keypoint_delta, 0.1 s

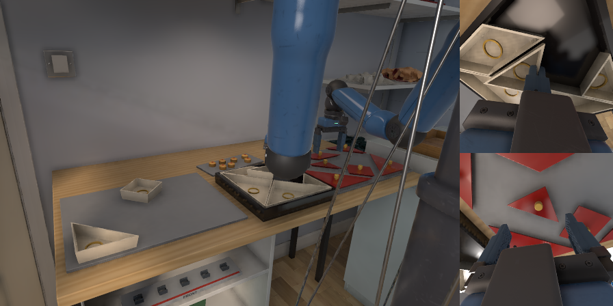R 390 352 1075, 0 100 0, 96 0 28, 94. L 161 380 912, -10 99 2, 96 10 -26, 2. Base. Camera 438, 1 33 94, 100 -3 0

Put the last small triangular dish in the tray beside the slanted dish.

R500500500 L499514499496501503505501500 B500500500
